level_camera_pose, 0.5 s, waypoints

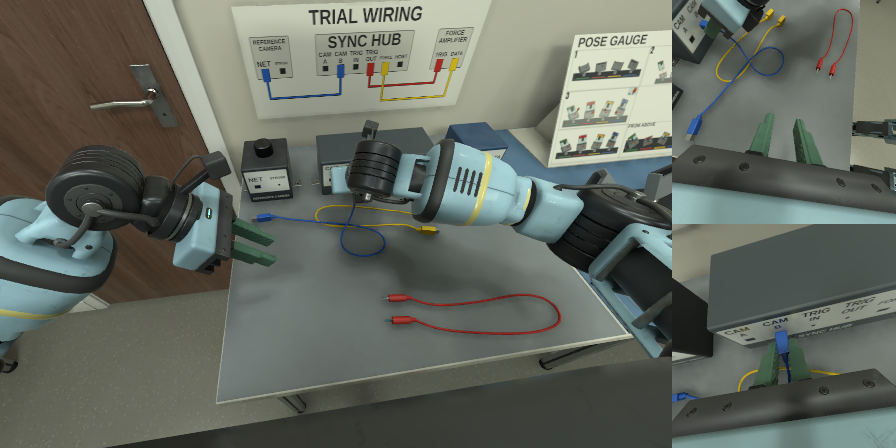R 38 407 451, -9 74 67, 99 0 13, 15. L -110 347 235, 63 76 14, 21 1 -98, 28. Base. Head -8 50. Camera 459, 0 77 64, 100 0 0
R510602363491574567599500513015 L472587309563576514521501402028 B500500500 E500500

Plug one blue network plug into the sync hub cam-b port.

R510600360491573567599499514029 L469589318563576514521501402046 B499499500 E497499
